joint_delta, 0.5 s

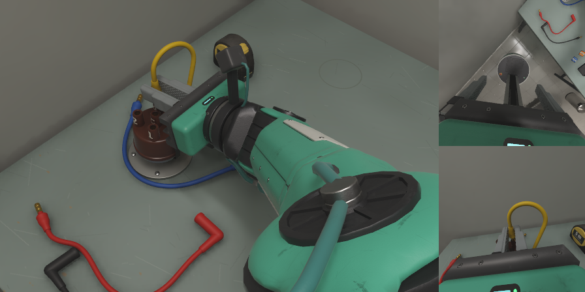R joints 65 23 -120 37 -135 -48 -137, 802 -184 965, 55 81 -21, 83 -56 0, 14. L joints 163 12 -137 136 -30 44 -117, 335 87 1324, 0 0 -100, 0 -100 0, 110. Torso joints 856. Camera 323 -331 1458, 62 8 -78, 13 -99 1

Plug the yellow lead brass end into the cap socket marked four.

R482482497459497484509486 L497499499496500502498500
